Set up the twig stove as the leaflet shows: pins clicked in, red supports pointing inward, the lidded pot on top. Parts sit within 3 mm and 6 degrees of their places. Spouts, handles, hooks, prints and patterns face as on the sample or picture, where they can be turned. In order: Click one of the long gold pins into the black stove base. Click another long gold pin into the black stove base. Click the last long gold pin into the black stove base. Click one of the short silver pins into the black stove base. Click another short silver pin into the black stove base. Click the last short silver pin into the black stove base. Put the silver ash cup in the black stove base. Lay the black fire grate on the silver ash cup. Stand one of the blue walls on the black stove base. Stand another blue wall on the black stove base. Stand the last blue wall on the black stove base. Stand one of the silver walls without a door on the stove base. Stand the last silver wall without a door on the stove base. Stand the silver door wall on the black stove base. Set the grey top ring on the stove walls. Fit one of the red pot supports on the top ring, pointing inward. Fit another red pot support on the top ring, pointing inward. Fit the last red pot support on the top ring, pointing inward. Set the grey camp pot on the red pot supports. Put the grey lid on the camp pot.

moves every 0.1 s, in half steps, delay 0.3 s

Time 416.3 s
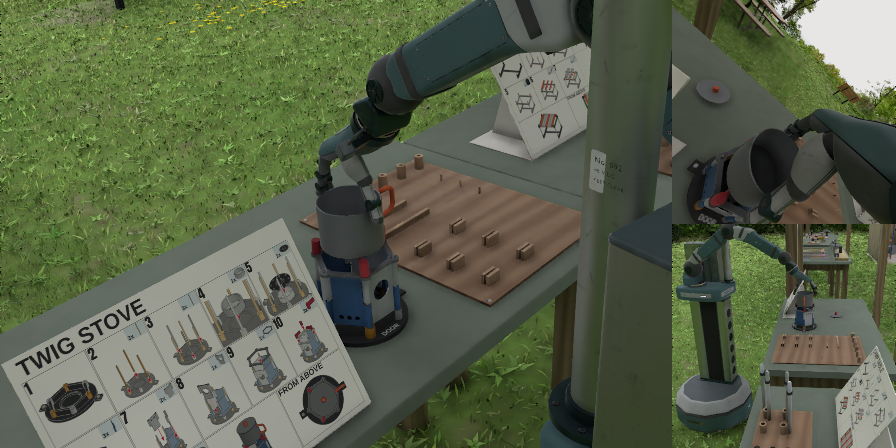C529 R494632503501600504440498580096t515479619i521607624m504608624e560545414

Rt500501501
Rt499501500
hold
hold
R500494500
R500484500
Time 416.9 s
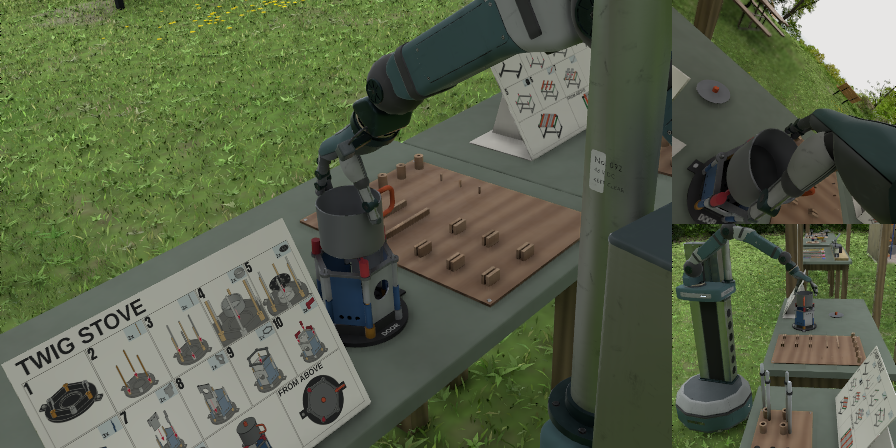C529 R494632503501600504440498580096t516485622i521608623m504609624e560545414

R502474500
R502468500
R500472500
R500482500
R500490500
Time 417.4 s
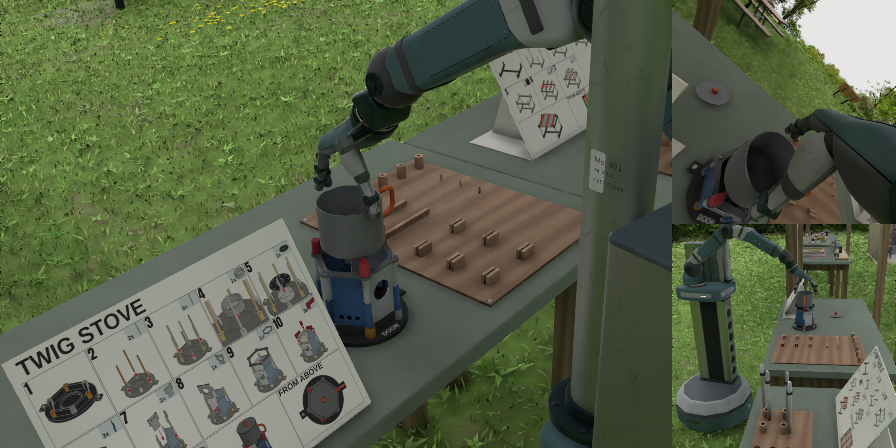C529 R494629503501600504440498580096t515486622i521608623m504609624e561544414

hold
hold
hold
R507500503t500511502i500486502m500488501
R518500507500502500500
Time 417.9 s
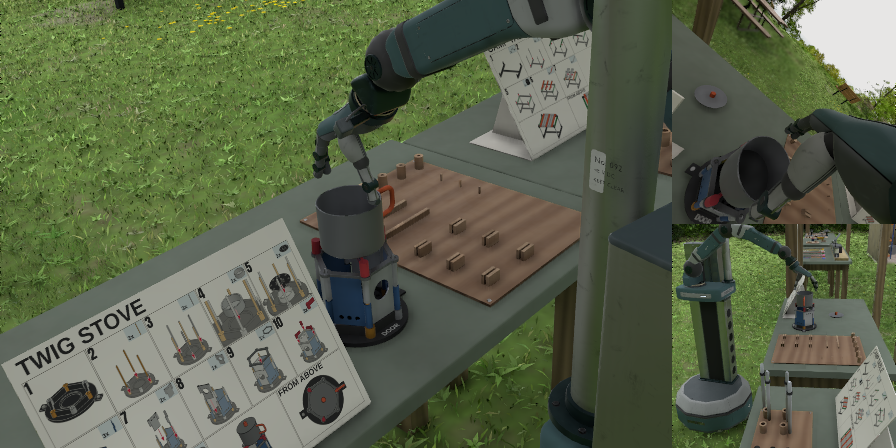C529 R494625503501600504440498580096t515486622i521608623m504609624e561542413

R535500516500506500500t500509502i500490501m500490501
R556502526500510500500t500509501i500488500m500487501
R576502535500514500500t500515501i500488500m500487500
R587502541498516500500i500488500m500488500
R593504544498518500500t500512500i500488500m500488500
R594504546500518500500t500510500i500489500m500488500
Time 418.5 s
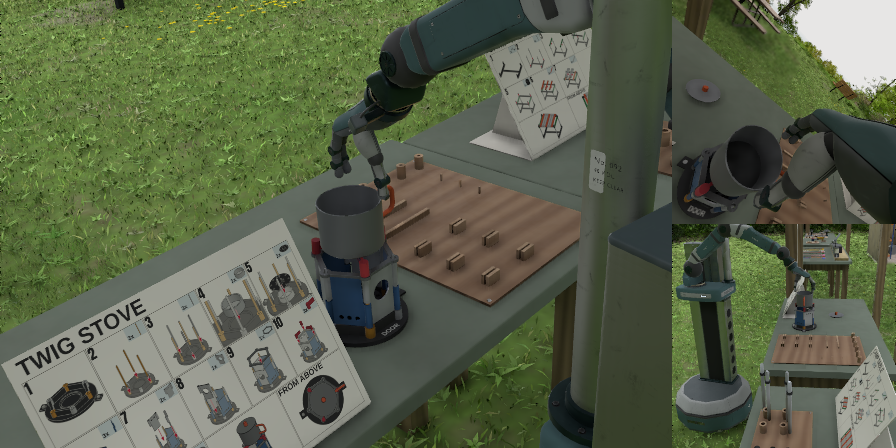C529 R501625507501600504443498582083t515497624i521593625m504596625e564541414

R594502546500518500500t500510500i500495500m500489500
R596502545498518500500t500508500i500496500m500495500
R596502545498518500500t500503500m500497500
R596502545500518500500t500499500i500499500m499500500
R595502544500518500500t500503500i500497500m500498500
